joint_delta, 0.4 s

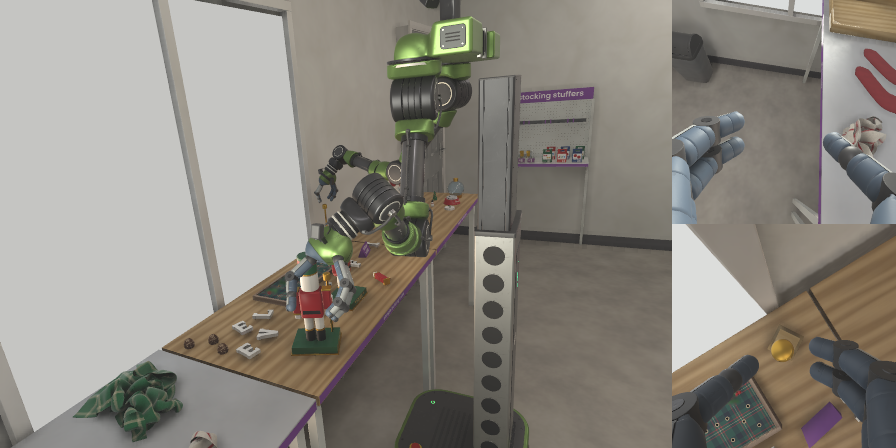R joints 18 32 74 36 -80 95, 728 -370 1112, 31 -18 -93, -48 -88 1, 42, tips 0 -30 146, 12 29 147, -12 29 147. L joints 97 18 110 45 -87 83, 100 824 1246, 0 71 -70, 100 2 2, 66, tips 0 42 145, 12 -41 146, -12 -41 147. Torso joints 821. Base. Camera -261 1380 1597, 45 -84 -30, -89 -45 -9

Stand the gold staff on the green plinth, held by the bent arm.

R499504453505536475501t500500500i500500500m500500500 L500500500500500500501t500500500i500500500m500500500 B500500500
